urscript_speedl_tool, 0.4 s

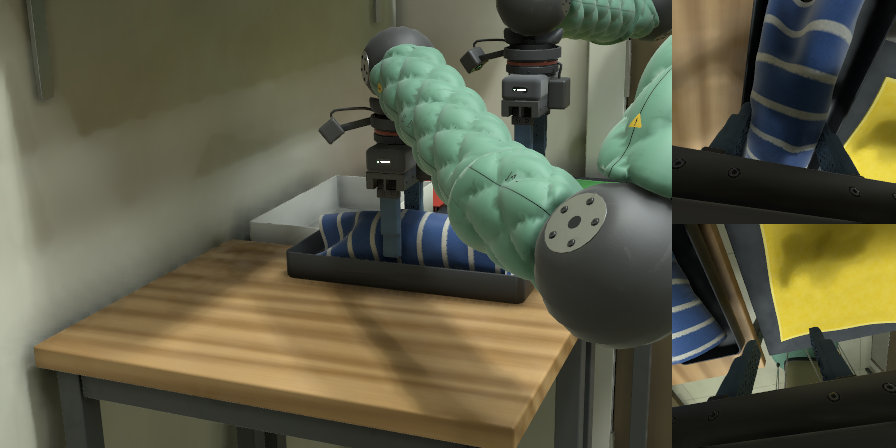R 237 286 1231, 0 100 0, 43 0 91, 55. L 68 349 1145, 0 100 0, 41 0 91, 63. Camera 1260, -1 28 96, 100 4 0

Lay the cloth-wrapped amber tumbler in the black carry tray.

speedl(in_tool([0.000, 0.000, 0.000, 0.00, 0.00, 0.00]), a=5) # right
rq_move(128) # right
speedl(in_tool([0.001, 0.014, 0.028, 0.00, 0.00, 0.00]), a=5) # left
rq_move(131) # left
